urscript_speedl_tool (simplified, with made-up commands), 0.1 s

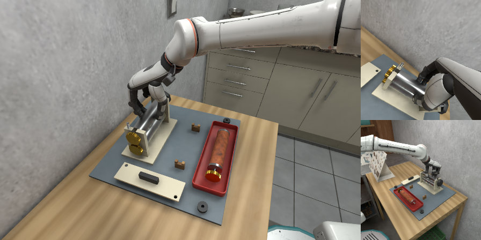R -103 412 494, 1 100 1, -94 0 34, 37, tips 22 35 177, 34 93 178, 9 93 179, -15 60 80, -31 59 72. Base. Camera 532, 0 67 74, 100 0 0

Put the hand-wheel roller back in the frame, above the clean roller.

speedl(in_tool([0.000, 0.004, 0.022, 0.00, 0.00, 0.00]), a=5)
rq_move(214)
set_thumb([0.000, 0.000, 0.000])
set_index([0.000, 0.000, 0.000])
set_middle([0.000, 0.000, 0.000])
set_ring([0.000, 0.000, 0.000])
set_little([0.000, 0.000, 0.000])
set_base([0.000, 0.000, 0.00])
